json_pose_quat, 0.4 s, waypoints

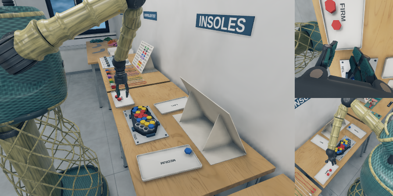R 517 61 95, -1 -2 -100, 92 -38 0, 48. Base. Camera 329 -1034 641, 28 84 -47, 94 -34 -4
{"arm": {"position": [0.517, 0.061, 0.095], "rotation": [0.004, 0.831, 0.556, -0.007], "gripper": 0.048}, "base": [0.000, 0.000, 0.000]}

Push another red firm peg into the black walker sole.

{"arm": {"position": [0.494, 0.172, 0.082], "rotation": [0.005, 0.764, 0.645, -0.002]}}
